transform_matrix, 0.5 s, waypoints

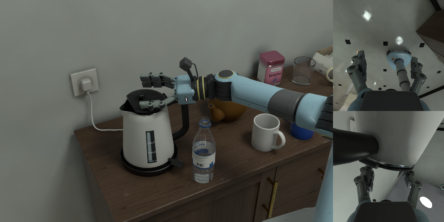R 593 -515 249, 91 38 -13, -40 88 -25, 77. L 614 241 252, 0 0 -100, 0 -100 0, 104. Camera 118 247 849, 37 -71 -59, -89 -45 -3
right matrix: -0.016 -0.404 0.915 0.593 -0.285 0.879 0.383 -0.515 -0.958 -0.254 -0.129 0.249; gripper: 0.077
left matrix: 1.000 0.000 -0.001 0.614 0.000 -1.000 0.000 0.241 -0.001 0.000 -1.000 0.252; gripper: 0.104

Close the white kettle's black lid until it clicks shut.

right matrix: -0.031 -0.401 0.916 0.567 -0.293 0.880 0.375 -0.526 -0.956 -0.256 -0.145 0.302; gripper: 0.079
left matrix: 1.000 0.001 0.000 0.614 0.001 -1.000 0.000 0.241 0.000 0.000 -1.000 0.252
